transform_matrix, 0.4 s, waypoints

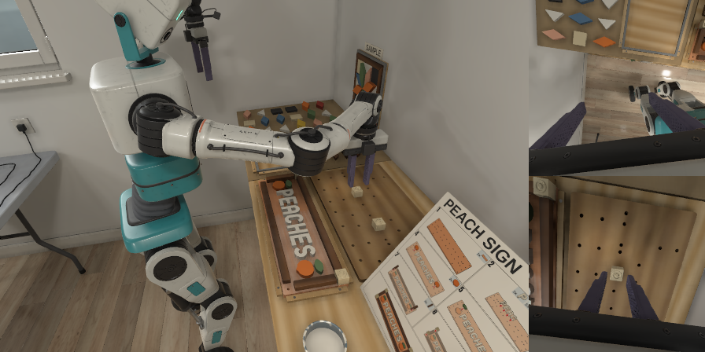R 587 -257 55, 0 0 -100, 96 -28 0, 40. L 289 341 321, 0 0 -100, 0 -100 0, 128. Base. Camera 30 -865 635, 30 77 -56, 91 -41 -8
right matrix: 0.276 0.961 -0.001 0.587 0.961 -0.276 -0.001 -0.257 -0.001 -0.001 -1.000 0.055; gripper: 0.040
left matrix: 1.000 0.000 0.000 0.289 0.000 -1.000 0.000 0.341 0.000 0.000 -1.000 0.321; gripper: 0.128
base: 0.000 0.000 0.000

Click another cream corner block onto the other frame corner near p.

right matrix: 0.274 0.962 -0.002 0.586 0.962 -0.274 0.003 -0.257 0.003 -0.002 -1.000 0.052
left matrix: 1.000 0.000 0.000 0.290 0.000 -1.000 0.000 0.340 0.000 0.000 -1.000 0.321
